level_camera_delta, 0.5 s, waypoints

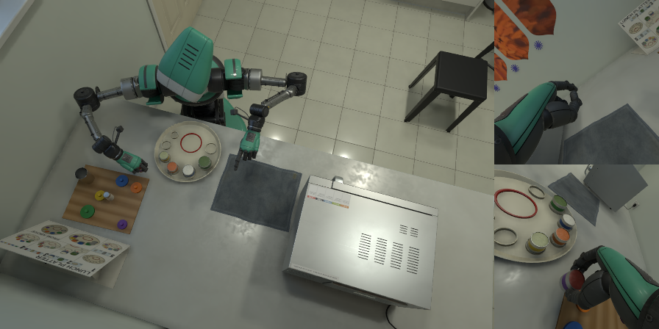R -515 1434 548, -1 100 -2, 93 0 -36, 32, tips 15 22 124, 24 69 126, 6 69 125, -10 43 56, -22 42 51. L -21 1285 521, -14 88 -45, 26 47 85, 0, tips 33 -78 95, 29 -110 121, 5 -40 64, -10 -38 59, -22 -38 54. Base. Camera 1522, 0 93 36, 100 0 0

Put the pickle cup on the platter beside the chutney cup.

R579501621501440499485t502526492i498486496m500488495r500500500l500500500 L500500500t500500501i500500500m500500500r500500500l500500500 B500500500
